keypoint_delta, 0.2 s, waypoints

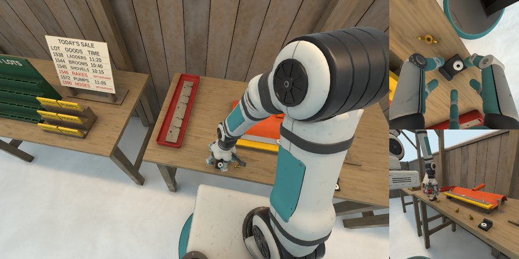R 123 779 324, 0 100 0, -98 0 19, 73, tips 0 -45 146, 42 -14 147, 26 36 147, -26 36 147, -43 -14 146. Base. Camera 833, 0 85 53, 100 0 0

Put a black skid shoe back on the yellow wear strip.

R501509499505499500496499501t500500500i500500500m500500500r500500500l500500500 B500500500
